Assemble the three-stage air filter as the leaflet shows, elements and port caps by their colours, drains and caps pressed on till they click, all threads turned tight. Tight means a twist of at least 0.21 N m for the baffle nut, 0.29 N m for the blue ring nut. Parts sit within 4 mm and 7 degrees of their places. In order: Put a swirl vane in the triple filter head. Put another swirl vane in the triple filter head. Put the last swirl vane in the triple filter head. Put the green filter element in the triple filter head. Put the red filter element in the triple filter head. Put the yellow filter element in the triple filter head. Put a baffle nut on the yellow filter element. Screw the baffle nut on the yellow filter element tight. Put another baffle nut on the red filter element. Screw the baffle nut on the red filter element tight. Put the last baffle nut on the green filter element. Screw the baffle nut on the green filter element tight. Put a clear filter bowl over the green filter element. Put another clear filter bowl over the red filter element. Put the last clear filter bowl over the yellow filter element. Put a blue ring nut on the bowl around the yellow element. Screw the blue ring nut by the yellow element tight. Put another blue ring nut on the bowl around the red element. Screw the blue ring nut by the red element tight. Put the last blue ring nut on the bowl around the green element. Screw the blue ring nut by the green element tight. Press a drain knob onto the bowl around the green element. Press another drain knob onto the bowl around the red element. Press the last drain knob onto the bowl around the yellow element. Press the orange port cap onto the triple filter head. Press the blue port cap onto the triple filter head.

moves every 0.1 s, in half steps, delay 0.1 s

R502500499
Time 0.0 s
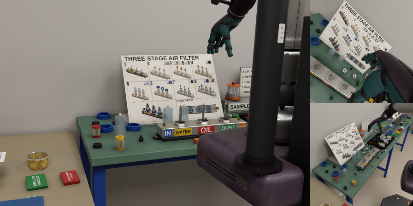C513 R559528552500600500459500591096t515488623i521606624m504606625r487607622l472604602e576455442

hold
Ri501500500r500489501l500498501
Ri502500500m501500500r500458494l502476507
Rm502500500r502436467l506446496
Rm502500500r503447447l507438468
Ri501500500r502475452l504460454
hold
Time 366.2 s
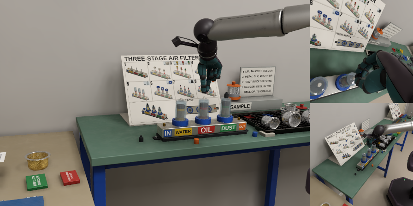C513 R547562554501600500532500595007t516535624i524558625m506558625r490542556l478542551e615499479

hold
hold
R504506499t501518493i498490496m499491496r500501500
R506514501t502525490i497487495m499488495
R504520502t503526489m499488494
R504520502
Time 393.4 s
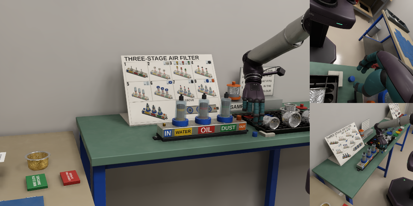C513 R596591553500600500484500401029t515525624i524568625m507568625r490541566l479539560e622501506

hold
hold
hold
R503508498t500501500i500499500m500499500
R503520498i499500500
R502534499t500505499i499498500m500497499l500500499
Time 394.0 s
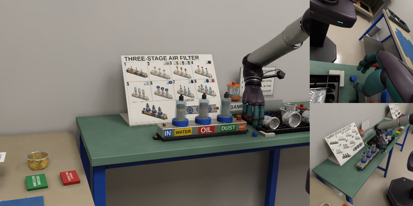C513 R596593552500600500484500401028t515525624i524568625m507568625r490541566l479539560e621501507

R503540500t500503500i500498500m500498500l500499500e480516513
R503538500t500505499m500497499l500500499
R502530499t500502500i500496500m500496500l500500501
R502518499500502500500t500503500i500496500m500495500
R502508499500504500500i500496500
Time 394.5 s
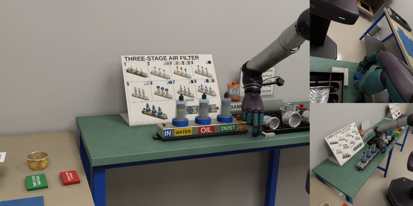C513 R596600553500600500484500401019t515530624i524565625m507564625r490541566l479539559e619503509

R502502499500506500500t500502500i500495500m500496500
R504500499500506500500t500503500i500495500m500495500
Ri500495500
Rt499498500i500495500m500501500
Rt500501500i500499500m500499500
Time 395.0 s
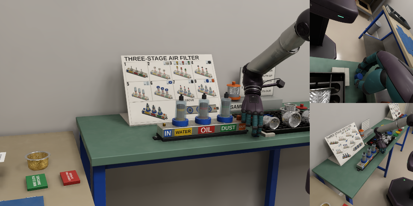C513 R596601552500600500481500402012t515531624i524558626m507559626r490541566l479539560e619503509

R502500499t500508498i499498499m499496498r500500499l500500499
Rt501514496i499496498m499493497r500500497l501500497
Rt501512497i499496498m500495498
Rt501512497i499495498m500494498r500500497
Rt501511497r500500497l501500497
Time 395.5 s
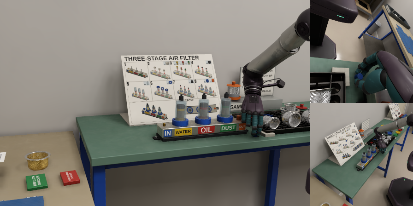C513 R596601552500600500480500402010t515533624i524558625m506558625r490540563l479539557e619503509

R500490497
R498474494r500500497
R482454476r500500497l500500498
R459438451
R439434431498512501500r500501497l500500498
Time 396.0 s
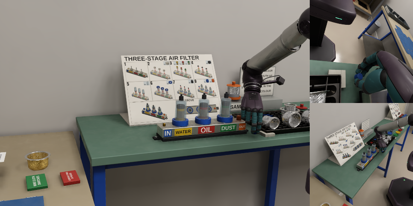C513 R593595550500600500480500402010t516533624i523558625m506558626r490540559l479539554e621501505

R429442428498532501500
R424454435500554500500e526472442
R421462440500572500500r499501499l500501499e530472441
R413466443500582500500e536472439
R408466443500586503500t501512496i499494498m500493497r499501499e543472439
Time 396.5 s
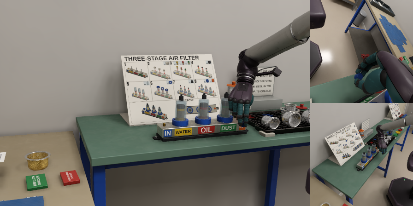C513 R577586537501600500448501415010t516533624i523558625m506558626r490542557l479540552e626495494

R398464440500588503500t501514495r500501499l500501499
R389464439500590503500t501516495i499492497m499492496r500502499
R384464441500590503500l500501499
R384466445500588503500
R390468453500588503500
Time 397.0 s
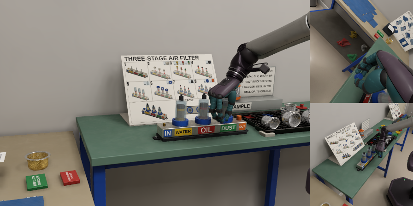C513 R555580525501600500408501460009t516534624i524557625m505558625r490543556l478542551e634491483

R397470461501588502500
R402474472502590503500e492502453
R408476483502590503500e473508445
R408478503502580503500e447520445
R403478525502564503500e418532452
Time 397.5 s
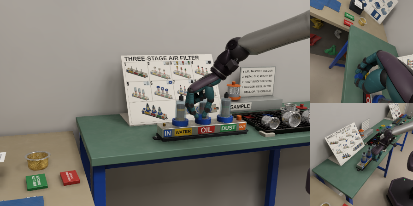C513 R536575520501600499402502519009t516534624i524557625m505558625r490543556l478542551e632492474

R396484558502544503500t500512496i498494498
R395490594t500510497i498495498m501493497
R406512611
R425538606501504502500t500512496i499494498m500493497
R450556579t500515495i499493498
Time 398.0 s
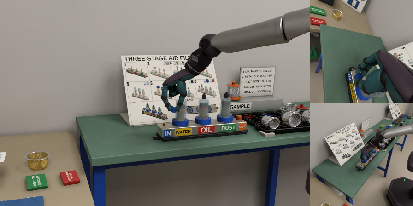C513 R516575537501600500407501538010t516533624i524557625m507558625r490543556l478542551e610502476

R473562546t500516494m499492496
R490550520t500515495
R499530506t500512496i498494498m500493497
R503514500t500509497i498495498m500494497
hold
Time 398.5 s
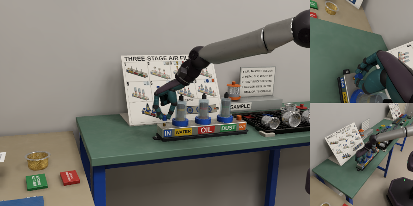C513 R512584543500600500408500538009t515533624i523557625m506558625r490543556l478542551e604506481

R503500500t500510497i499495498
hold
hold
R500504500t500515495i499494498m500492497
R498512501t500517495i499493498
R498518501m500492496
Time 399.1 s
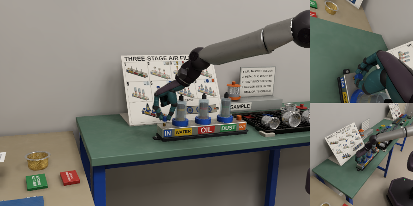C513 R512585543500600500408500538009t515533624i524557625m506558625r490543556l478542551e604506482

R498520501t501516495m499491496
R502522499
R502522499
R503522500
R503520500e489510499
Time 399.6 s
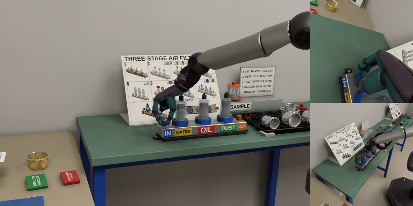C513 R511589543500600500408500538009t515533624i524556625m506558625r490543556l478542551e602507482

Rt501519493i498492496m500490495
Rt501521492i498491496m500489495
R502508499t502524490i498490496m500489494
R502500499i498491497
R502494499t502524491
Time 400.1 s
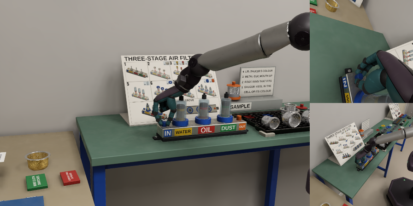C513 R511590543500600500408500538008t515533624i524556625m506557625r490543556l478542551e602508482

R502490499i497491496
R502490499
R502490499
Rt501521492i498491497m499490495
Rt502524490i498490496m499488494
Rt502524491
hold
R503498498
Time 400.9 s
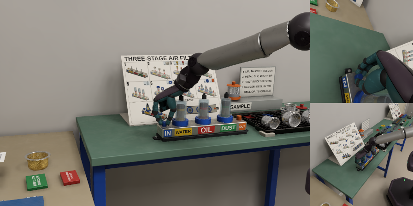C513 R511589543500600500408500538008t515533624i523556625m506558625r490543556l478542551e602508482

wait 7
Rt502522491i498491496
R502494499500496500500t501511497i499496499m500494498
R502492499500494500500t500499500i500501500m500501500
Rt500498500i500502500m500502500
R502492499t500496500i500504500m500504500
R503494500500498500500t500493500i500509500m500508500r500498502l500499502
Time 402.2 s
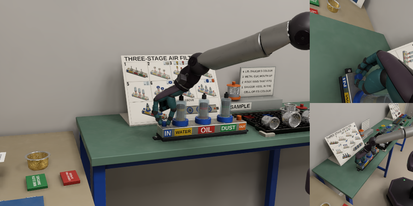C513 R511589543500600500407500536013t515531624i524558625m506560625r490543556l478542551e603507482

Rm500508500r500499504l500499503
Rt500497500m500505500r500498507l501498506
Rl501500504
Rt500501500i500501500r500500504l501500502
Rr500500502l500500502
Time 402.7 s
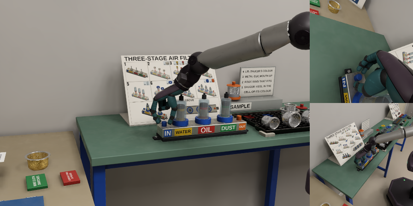C513 R511588543500600500406500535026t515526624i524566625m506567625r490541562l478540556e603507483

Rr500500502
hold
R503498500r500500502l500500502
Rr500499501
Rr500499501
Rl501499501
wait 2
R504480499
R504458499
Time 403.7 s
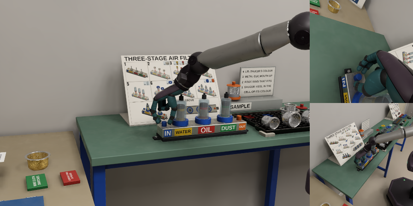C513 R511588543500600500406500535026t515526624i524567625m506567625r490540566l479539560e603507483

R506420498
R511388494t500499500i500502500m500501500
R523360490
R538348483t500496500i500504500m500504500e550466476
R554352476t500497500m500503500
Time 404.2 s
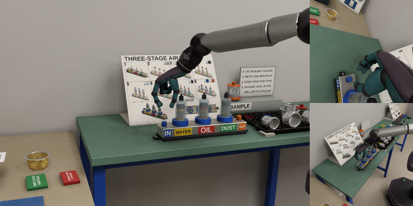C513 R514567542500600500406500535029t515525624i524569625m506569625r490540566l479539560e609502480

R566370471t500496500i500503500m500504500
R563404474
R551438478
R532468486
hold
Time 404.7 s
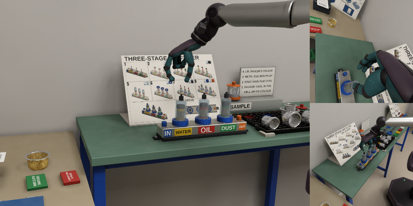C513 R524548537500600500406500535036t515521624i524572625m506573625r490540566l479539560e621496476

R510494497
hold
R504498499
hold
hold
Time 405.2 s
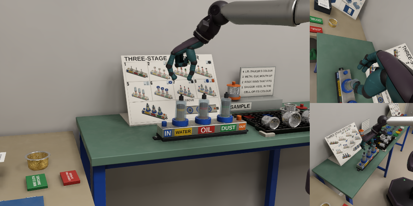C513 R525548537500600500406500535036t515521624i524572625m506573625r490540566l479539560e622495476

hold
hold
hold
hold
hold
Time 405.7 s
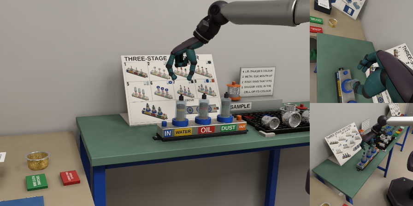C513 R525548537500600500406500535036t515521624i524572625m506573625r490540566l479539560e622495476

done
